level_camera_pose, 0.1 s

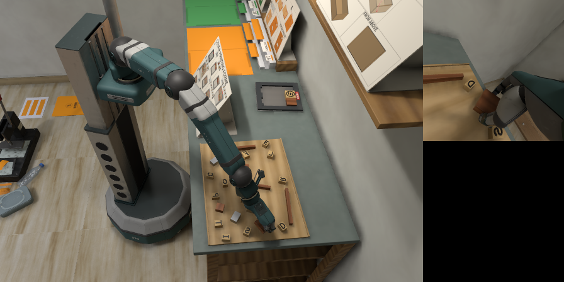R 196 1105 519, 10 99 6, 56 0 -83, 30, tips 16 15 124, 15 76 126, 6 44 66. Base. Camera 1172, 0 77 63, 100 0 0
R549776380510599506556500417030t500500500i500500500m500500500 B500500500

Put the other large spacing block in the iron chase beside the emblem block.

R541768371509599506552500415015t500505499i501494499m500500501
